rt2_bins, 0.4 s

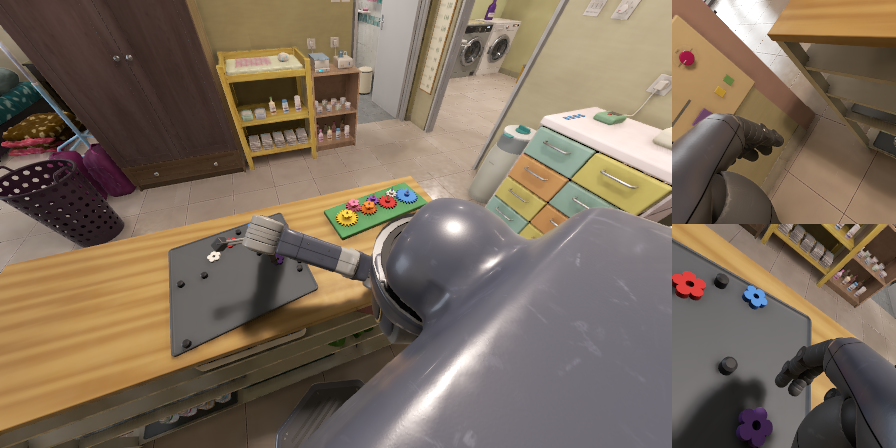R 481 -239 865, 0 0 -100, 80 -59 1, 58, tips 15 11 125, 23 83 126, 6 83 125, -10 40 66, -22 39 60. L 331 411 875, 0 0 -100, -86 -50 0, 96, tips 15 12 123, 21 -106 124, 4 -106 125, -13 -107 122, -28 -104 102. Base. Head -50 48. Camera 84 -60 1420, 43 -51 -74, -76 -65 0

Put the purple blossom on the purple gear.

0 128 129 118 128 128 128 102 128 128 128 128 128 128 128 128 128 128 128 128 128 128 128 128 128 128 128 128 128 0 128 128 128 128 128 128 128 128 128 128 128 128 128 128 128 128 128 128 128 128
